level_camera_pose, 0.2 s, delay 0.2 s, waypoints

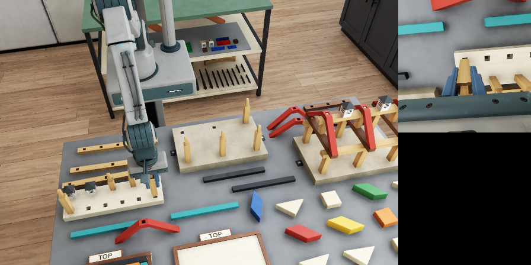R -176 871 610, 0 100 0, -98 0 -19, 19. Base. Camera 1816, -3 73 69, 100 4 0
R456718403500600500402500481019 B500500500

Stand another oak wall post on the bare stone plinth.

R460694407500600500402500481000
